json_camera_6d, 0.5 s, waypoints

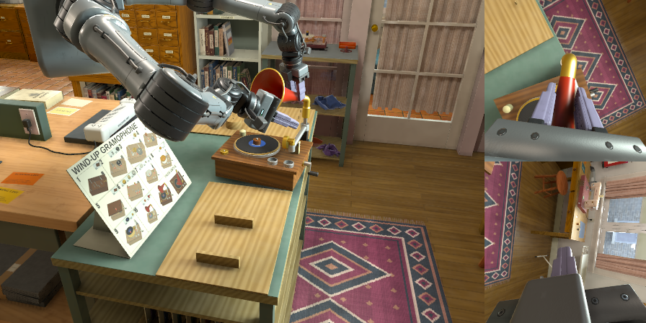R 133 -101 1113, 85 28 44, 42 -87 -25, 0. L 198 -240 1510, 20 76 62, 63 39 -68, 32. Base. Camera 798, -1 -87 -49
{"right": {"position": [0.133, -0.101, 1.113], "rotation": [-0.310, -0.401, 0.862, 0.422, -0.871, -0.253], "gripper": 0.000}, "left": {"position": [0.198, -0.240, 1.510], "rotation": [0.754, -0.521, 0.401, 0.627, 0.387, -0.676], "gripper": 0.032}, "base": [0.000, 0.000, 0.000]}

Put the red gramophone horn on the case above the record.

{"right": {"position": [0.133, -0.101, 1.113], "rotation": [-0.310, -0.400, 0.862, 0.422, -0.871, -0.253], "gripper": 0.000}, "left": {"position": [0.200, -0.222, 1.521], "rotation": [0.758, -0.499, 0.419, 0.627, 0.385, -0.677], "gripper": 0.000}, "base": [0.000, 0.000, 0.000]}
